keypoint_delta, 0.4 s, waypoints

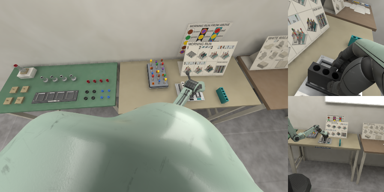R 413 772 458, -2 93 38, 100 -1 8, 19, tips 19 36 148, 30 73 150, 8 73 150, -14 51 68. Base. Camera 853, 0 90 43, 100 0 0

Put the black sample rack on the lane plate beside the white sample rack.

R500511494515496512486496510t501519494i499491497m499490495r500499501
